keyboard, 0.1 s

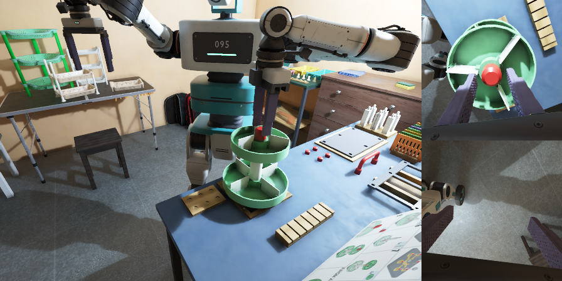R -446 175 855, 0 100 0, -98 0 21, 128. L 144 274 550, 0 100 0, 25 0 -97, 51. Base. Camera 517, 0 50 86, 100 0 0

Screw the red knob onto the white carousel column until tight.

L> d4 r16 w8
